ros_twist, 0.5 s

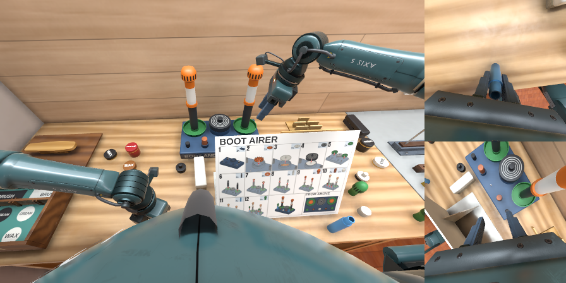R 531 -192 260, 11 29 -95, 94 -34 1, 48. L 278 161 64, 0 1 -100, -39 -92 -1, 25. Base. Head -3 49. Camera 107 -5 610, 65 -4 -76, -6 -100 0

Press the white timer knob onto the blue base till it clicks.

right_twist: {linear: {x: -0.126, y: -0.168, z: 0.115}, angular: {x: -0.12, y: 0.09, z: -0.59}}
right_gripper: {position: 0.048}
left_twist: {linear: {x: 0.000, y: 0.000, z: 0.000}, angular: {x: 0.00, y: 0.00, z: 0.00}}
left_gripper: {position: 0.022}
cmd_vel: {linear: {x: 0.000, y: 0.000}, angular: {z: 0.000}}
head: {pan: 0.00, tilt: 0.00}
